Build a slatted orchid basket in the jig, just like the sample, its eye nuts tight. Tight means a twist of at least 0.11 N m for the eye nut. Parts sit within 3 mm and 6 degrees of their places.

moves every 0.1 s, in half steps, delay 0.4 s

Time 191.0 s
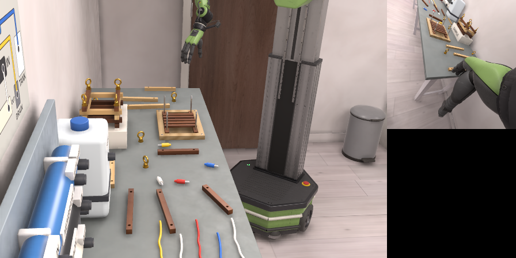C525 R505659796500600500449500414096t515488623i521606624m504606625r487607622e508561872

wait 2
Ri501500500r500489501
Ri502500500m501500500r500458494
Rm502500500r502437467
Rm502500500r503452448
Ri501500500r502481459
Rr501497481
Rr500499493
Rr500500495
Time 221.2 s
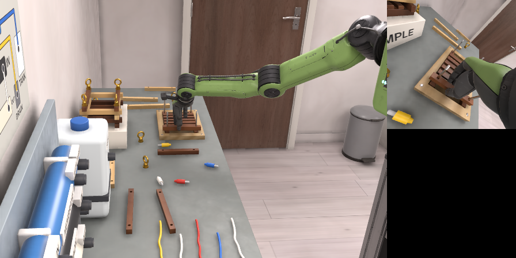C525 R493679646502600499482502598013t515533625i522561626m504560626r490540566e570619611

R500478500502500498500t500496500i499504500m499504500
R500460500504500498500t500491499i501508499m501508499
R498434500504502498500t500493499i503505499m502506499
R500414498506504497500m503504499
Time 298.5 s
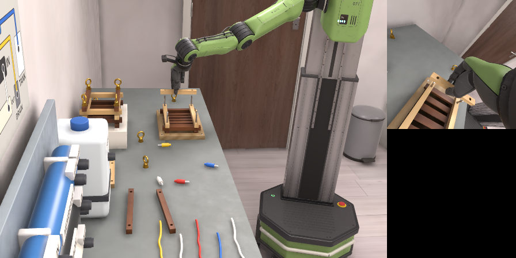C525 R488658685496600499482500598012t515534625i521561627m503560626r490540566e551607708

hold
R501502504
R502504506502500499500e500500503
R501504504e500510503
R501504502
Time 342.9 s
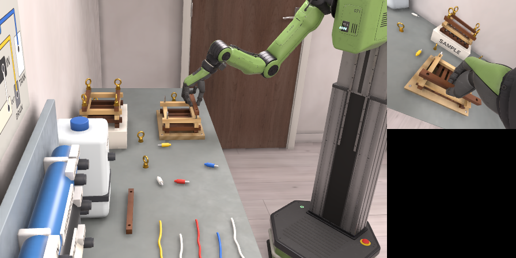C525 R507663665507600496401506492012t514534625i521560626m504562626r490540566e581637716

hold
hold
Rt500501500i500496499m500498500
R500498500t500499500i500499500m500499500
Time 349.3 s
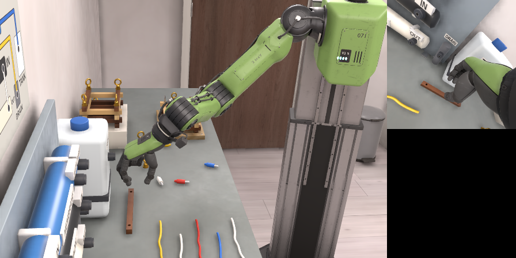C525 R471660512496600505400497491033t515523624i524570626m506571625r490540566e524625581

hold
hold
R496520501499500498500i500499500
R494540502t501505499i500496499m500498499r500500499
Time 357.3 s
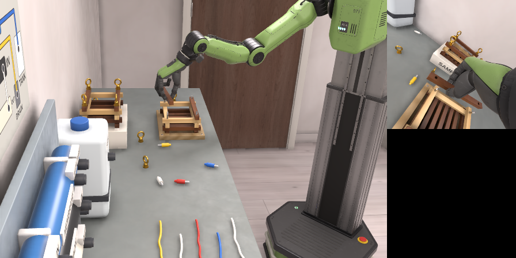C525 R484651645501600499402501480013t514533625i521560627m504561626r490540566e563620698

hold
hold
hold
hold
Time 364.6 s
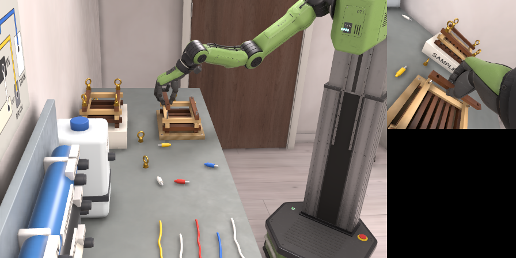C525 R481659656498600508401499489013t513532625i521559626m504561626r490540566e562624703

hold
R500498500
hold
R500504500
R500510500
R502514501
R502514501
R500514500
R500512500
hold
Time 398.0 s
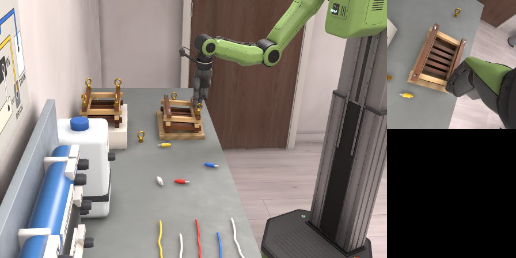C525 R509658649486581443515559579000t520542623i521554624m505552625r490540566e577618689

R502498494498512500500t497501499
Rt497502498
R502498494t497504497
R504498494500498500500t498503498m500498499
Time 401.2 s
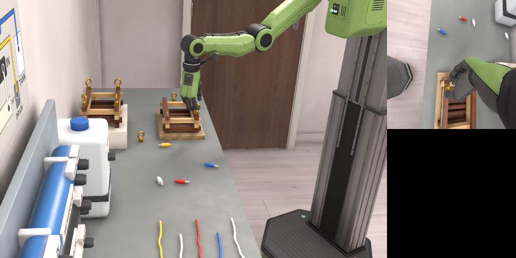C525 R510655645517581556478558422024t515527625i523566625m506567625r490540566e565600676

R512500518496392504500
R509502520498392504500
R503502520498394506500
R499502520500396508500
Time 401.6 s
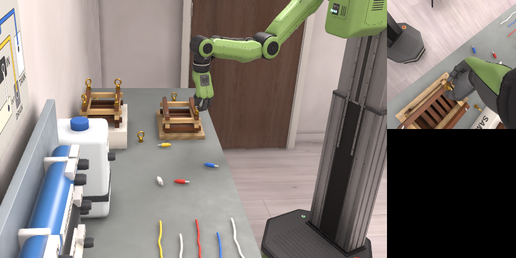C525 R512655646471583548542556429024t515527625i523566625m506567625r490540566e572608677

R494506516500410506500
R490510512502428504500
R486512506504452502500
R486514502504470500500
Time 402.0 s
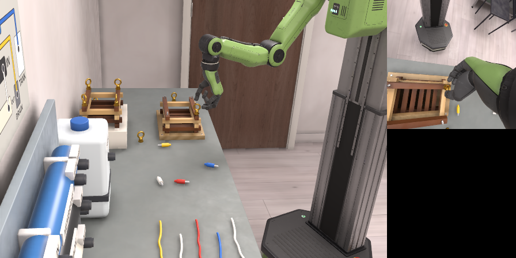C525 R514655648443582511579558478024t515527625i523566625m506567625r490540566e579616681

R490510500502486500500
hold
R500498500
R500498500500500500500m501499500
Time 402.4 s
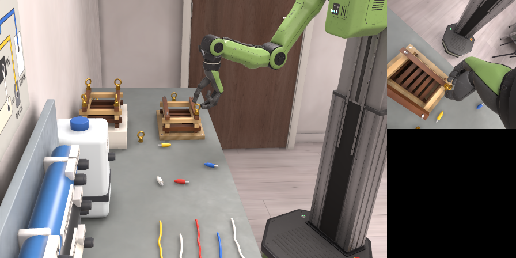C525 R512656649443580480577560522024t515527625i523566625m506567625r490540566e581618685

hold
R500498500500504500500
R502496502500508500500
R508490502498514502500m500498499
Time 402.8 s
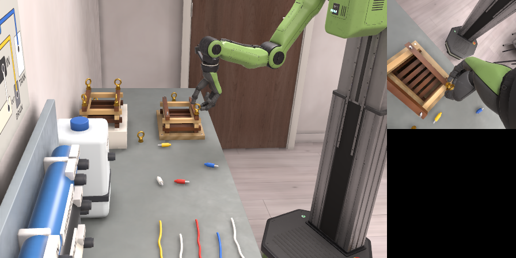C525 R511658649444580477575560527025t515527625i523566625m506567626r490540566e580618685

R514486502496520502500
R512488496498540500500m499498499
R508494490498564494500m499500500
R502496484500584492500
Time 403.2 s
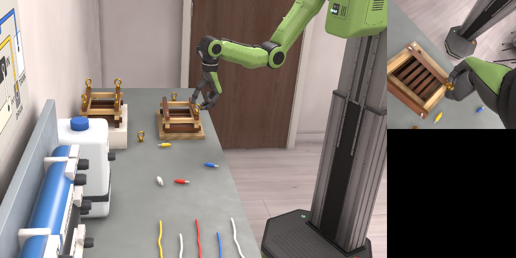C525 R511657649444580479576560525025t515527625i523566625m507567626r490540566e580618685

R497498480502598492500
R495498480502606492500m500501500
R493498480502606494500
R492500482504608496500
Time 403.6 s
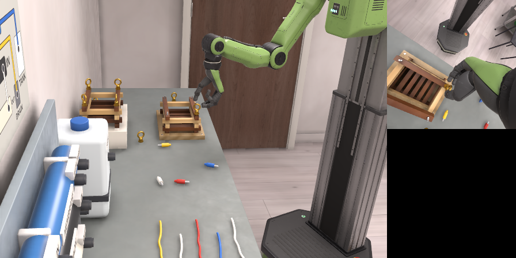C525 R513655649440580494580560501024t515527625i523566625m506565625r490540566e581618683

R490500484504606498500
R488504490504592498500
R490508496504574500500
R494512504502554500500
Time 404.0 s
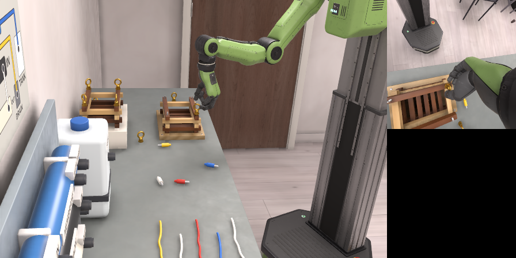C525 R512655647457583536562556446024t515527625i523566625m506566625r490540566e575611678

R498514508502534502500
R500510504500516502500
R500504500
hold
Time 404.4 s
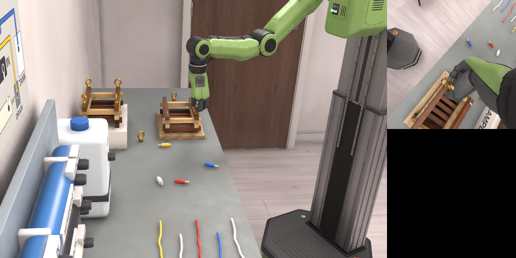C525 R511656646491582557516558420024t515527625i523566625m506566625r490540566e568604676

hold
Rt500512500i498493500m498492501
hold
Ri498493500m499492501
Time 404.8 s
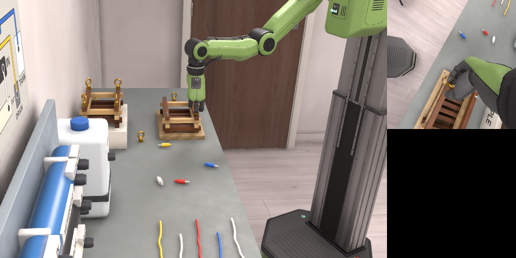C525 R511658647499581558503558419024t515527625i523566625m506566625r490540566e568604677

Ri499493500m500491499
R500500502t500504499i499493499m500490498
Rt500507498i499493499m500488496
Rt500510496i500492499
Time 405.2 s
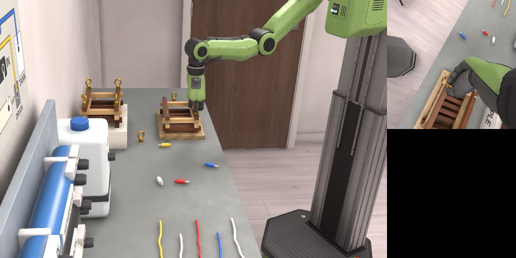C525 R511658647499581558503558419009t515537625i522561626m504560626r490540566e568604677

Rt500513495m501491496
Rt500515494m501493497
Rt500519493
hold
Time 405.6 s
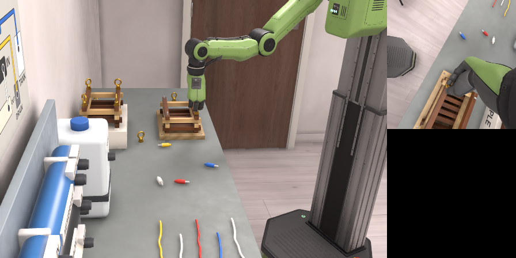C525 R511658647499581558503558419006t515536625i521558627m503555627r490540566e568604677

hold
R496502506502520498500
R494502506504546498500
R490502506504576500500
R488502508504600502500t497504499
R488502512504614502500t497507499
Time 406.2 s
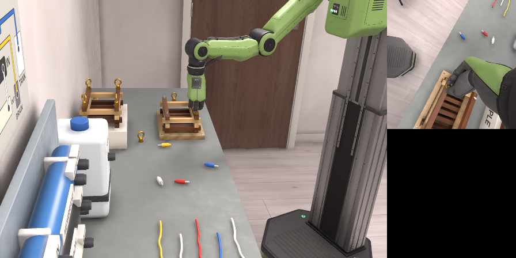C525 R511657647499582558503558419005t516536625i522558627m504555627r490540566e568604677

R490502514504618502500t497510498
R490502516504618502500t498515497
R494502518504616502500t498519495
R497502520504614502500t499522492i499494498
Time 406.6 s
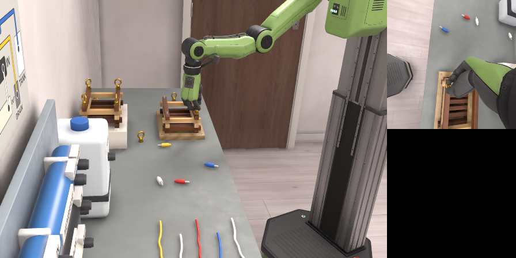C525 R510657646527581553464559428006t515536625i522558627m504555627r490540566e565601677

R501502520502614502500
R502504518502614502500
R506504518502614502500
R510504516500612502500
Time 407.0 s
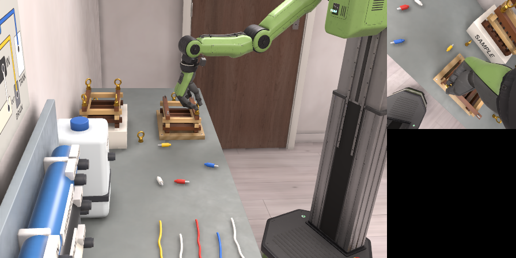C525 R509657646557581516422559480006t515536626i522557627m504556627r490540566e564602681

R512504514500610502500
R514504512498610502500t496504498
R514504508496610502500t496506496
R516504504496608502500t496509494
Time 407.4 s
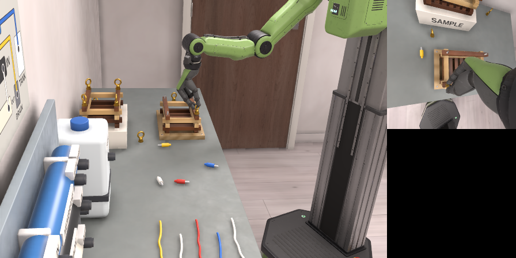C525 R508657648549582470431557545005t515538625i521559627m504556627r490540566e568609686

R516502500494608500500t497513493i500495499m500494498
R516500496494608500500t498519492m500495498
R514500494494604498500t498524492
R512502492496584498500
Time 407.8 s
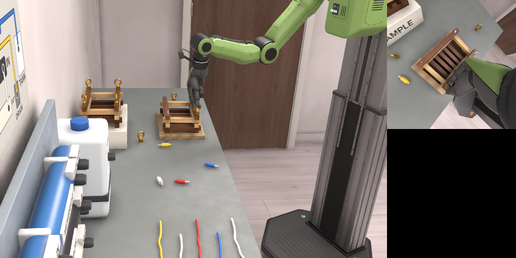C525 R509658649510582444483557580006t514534625i521556627m504554627r490540566e574616690

R508502494496562498500
R506504494498534498500
hold
R502504496500502500500
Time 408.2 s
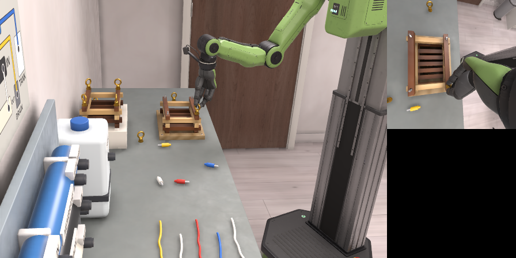C525 R510657650466580450543560567006t514536624i521557627m503555627r490540566e579619689

hold
hold
R502502496500494500500t499516494i500495498m501494497
R502500498500490502500t499505498i500498499m500498499
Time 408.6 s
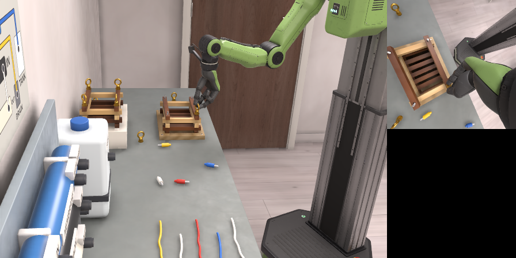C525 R510657650454580461561560551005t513537624i522558628m503556628r490540566e579619687

R504494502498486504500t500499500i499500500m500501500
R508488506498478506500t500498500i499501500m499503500
R504488508500458506500t500497500i499502500m499505500
R494494508504436504500t500496500i499505500m499505500
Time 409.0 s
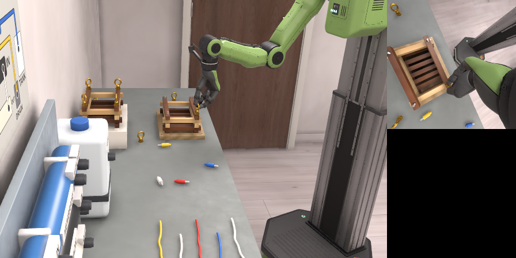C525 R510657650454580461561560551005t513537624i522558628m503556628r490540566e579619687

R484498506508416502500t500490500i500512499m501509499
R480498503510402498500t501494500i502508498m502507499
R478498499510396496500i502503498m503504499
R480498495508396494500t501500500i502499499m503500499
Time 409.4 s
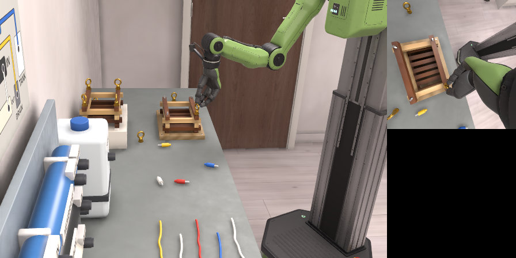C525 R512655651459578453549562561010t514534624i521559628m502559627r490540566e581621689

R482498492506394496500
R484498490504394496500i501499500
R486498488502392496500
R488500484500392494500
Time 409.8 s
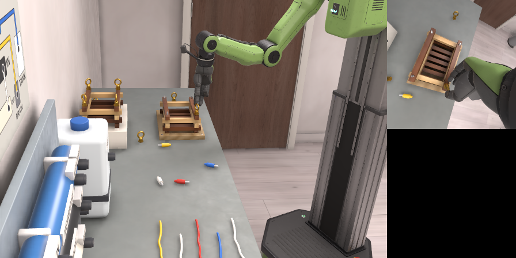C525 R509655651497582443499557582026t514527624i522568626m504567626r490540566e576617690

R492500482500392494500
R495500480498390496500
R501500480496388498500
R506500482496390498500
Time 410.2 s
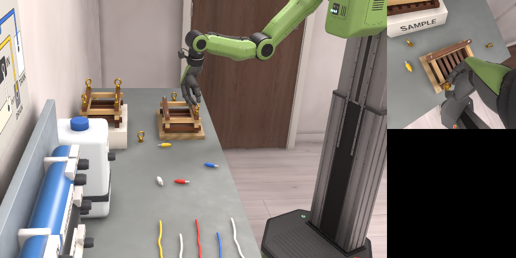C525 R508655649540583461443556560025t515527624i524567625m506566625r490540566e568610688

R510504486498404500500
R512508492498424500500
R514514498498446500500
R512514502500466500500
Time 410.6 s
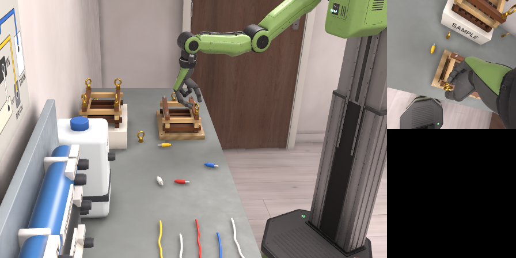C525 R507655647559581502419559501025t515527624i524567625m506566625r490540566e563601683

R508510502500484498500
hold
hold
Rt501508500i497493500m498493500
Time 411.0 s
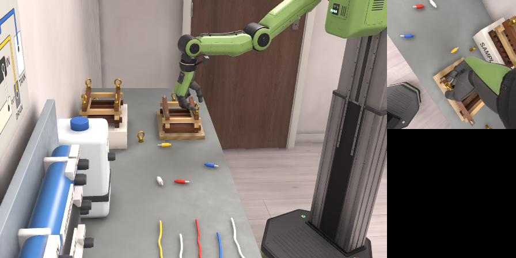C525 R509657646549581533432559456025t515527624i524567625m506566625r490540566e563600680

Rt501512500i498493500m498492501
Ri499493500m498491500
Ri500493500m500493500
Rt500505499i499493499m500490497
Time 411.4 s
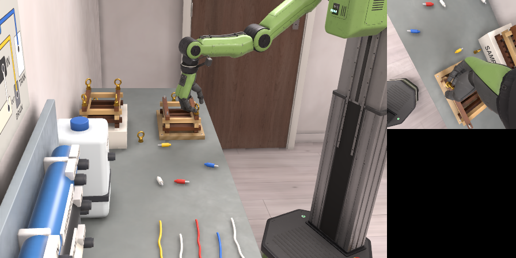C525 R510658647547580537436560451025t515527624i524567625m506566625r490540566e564600679

Rt500508498i499493499m501488495
Rt500511497i499492499m501488495
Rt500515496
Rt500519494i499492498m500492497
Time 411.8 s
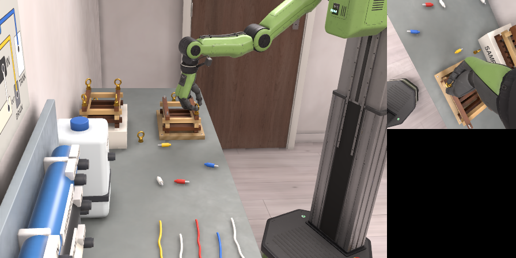C525 R510658647547580537436559451008t515536625i522560626m504559627r490540566e564600679

Rt500522492
hold
hold
R502502508502520498500
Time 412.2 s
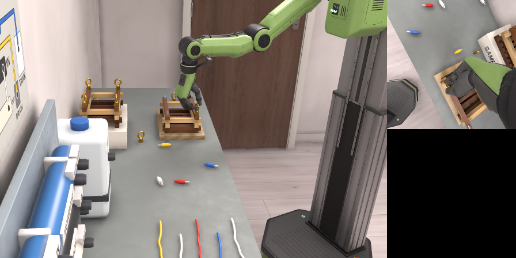C525 R509658646546581536436559451006t516535626i521557627m505555626r490540566e564600679

R500502510502546498500
R498502514504576498500
R498502516504598500500
R500502518502608502500
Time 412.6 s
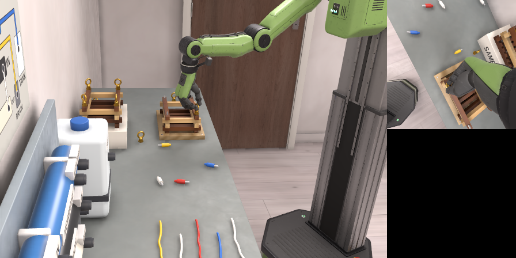C525 R510657646546581536435559451005t515537625i520558627m504556627r490540566e564600679

R504502518502610502500
R506502518502608502500
R508504516500608502500
R510504514500608502500
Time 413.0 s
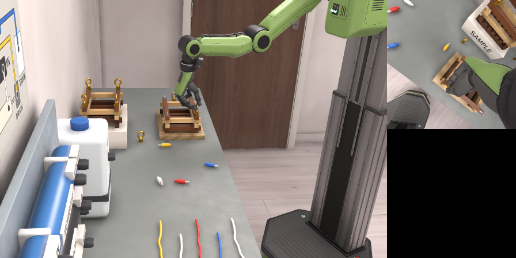C525 R509657647558581511420559488005t515537625i520559628m504556627r490540566e564603682

R512502512498608502500
R514502510498606502500
R516502506496604500500
R516502504496604500500
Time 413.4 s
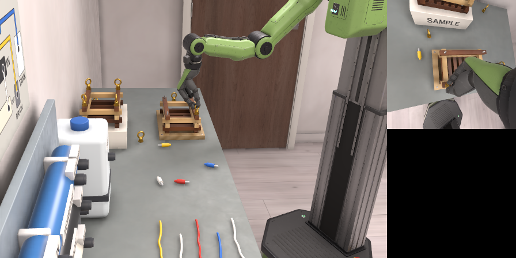C525 R508657648546583468434556549005t516537625i520558627m504556627r490540566e568610687

R516502502496604500500t496504498
R514502498494604500500t495506497
R514502496494598500500t495510496
R512500494496584498500t496516494i500496499m500495498
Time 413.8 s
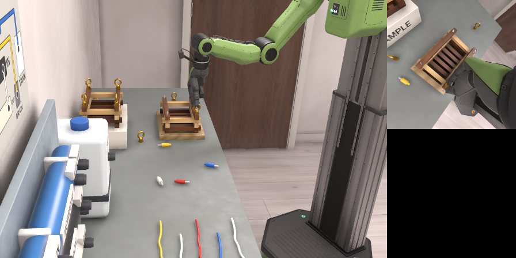C525 R509657649508582444485557581005t516537625i520558627m504555627r490540566e574616690

R508500494498562498500t498522493
R504500494498534500500t499526491
R502500496498512500500
hold
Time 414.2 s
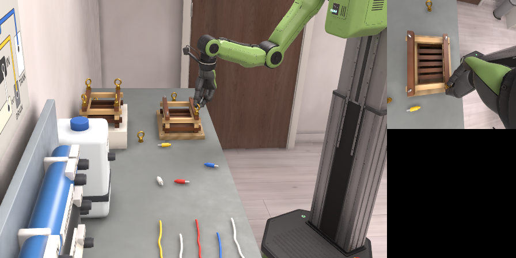C525 R510658650466580450543560567006t515533625i520555627m504553626r490540566e579619689

Rt496507498
Rt497506498i500495499m501495498
R500502498500494500500t499503499i500499499m500499499
R500498500500490502500t500501499i500502500m500502500
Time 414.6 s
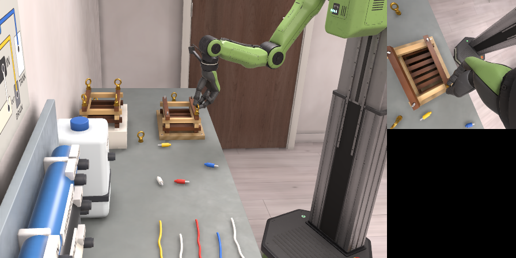C525 R510658650454580461562560551005t514536625i520557627m503555627r490540566e580619687

R504492504498486504500t500500499i499504500m499504500
R506486508498480506500t500499499i499509501m499505500
R502488510500460506500t500497500i499508501m499505501
R494492510504438504500t500491500i500514500m501510500
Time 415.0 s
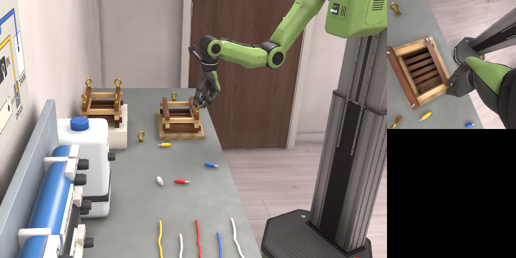C525 R511658650455580461561560552006t514534626i520556627m504554626r490540566e579619687

R486496506508416500500t500494499i502506498m502508499
R480498503510402498500t501497499i504508498m503505499
R478498497510396496500i503502499
R480498495508394496500i502500499
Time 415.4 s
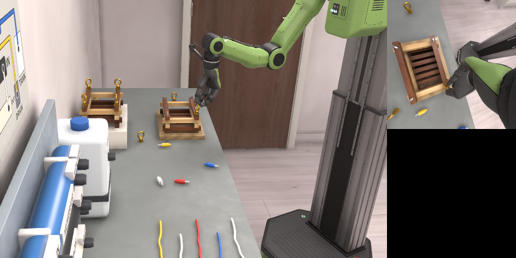C525 R511655651459578453549562561012t514532625i519559628m502559626r490540566e581620689

R482498492506394496500
R484500490504394496500m501500500
R486500486502392494500t500501500
R488500484502390494500
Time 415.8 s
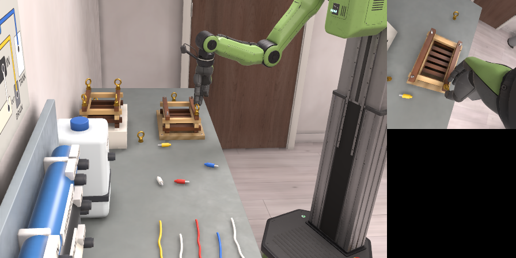C525 R509655651497582443499557582026t515527624i522568626m505567626r490540566e576617690

R492500482500390496500
R497500480498388496500
R501500480498388496500
R505498480496386498500
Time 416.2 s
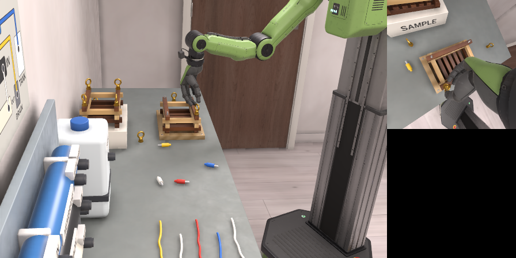C525 R508655649540583461443556560025t515527624i523566625m506567626r490540566e568610688

R510498482496386500500
R514500484496386502500
R516500488496384500500
R518500490498384498500
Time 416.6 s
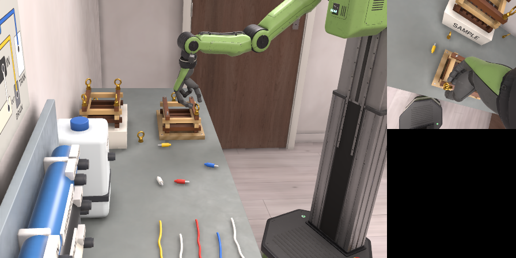C525 R507655647559580503419559500024t515527624i523566625m507567626r490540566e563601682

R520498493498386496500
R520500497498386498500
R522500503496386498500
R520500507496388500500
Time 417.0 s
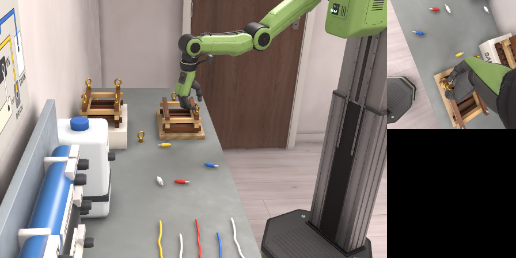C525 R509655645538581545447558439024t515528624i523566625m507567626r490540566e563599678

R516500512496390502500
R514500514496390502500
R512500518498390502500
R509500520498392504500
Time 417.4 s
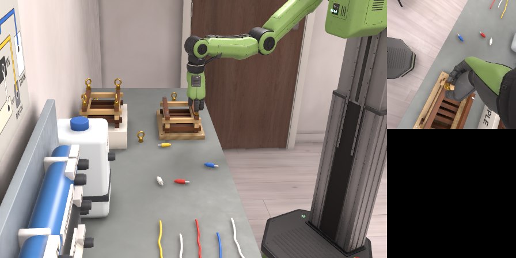C525 R511655645494582557511557419024t515528624i523566625m507567626r490540566e568603676

R503502522498392506500
R499502520500396508500
R494506516500410506500
R490510512502430504500
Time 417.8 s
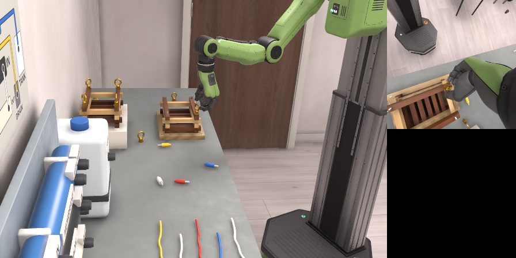C525 R513655647454583532566556450024t515528624i523566625m507567626r490540566e576612678

R486514506504452502500
R486514502502470500500
R490508500502486500500
hold
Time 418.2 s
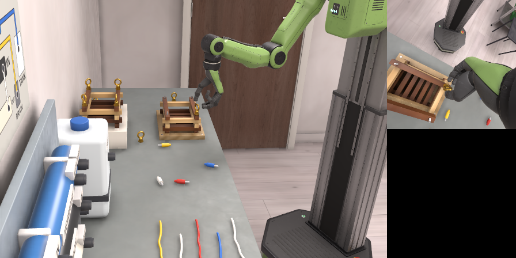C525 R513655649441580491580560506024t515528624i523566625m507567626r490540566e581618683

hold
hold
Rt501512500i498493500m497492501
hold
